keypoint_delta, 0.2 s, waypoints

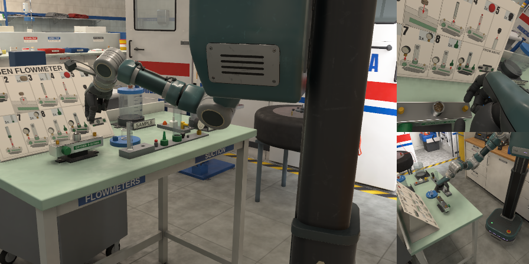R -333 278 1194, -21 98 -3, -37 -5 93, 17, tips 17 25 107, 17 69 107, 6 43 74, -10 40 66, -21 39 59. Base. Camera 395, 1 25 97, 100 -2 0

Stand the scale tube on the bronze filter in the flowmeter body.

R569496509462488487464487497t500500500i500500500m500500500r500500500l500500500 B500500500
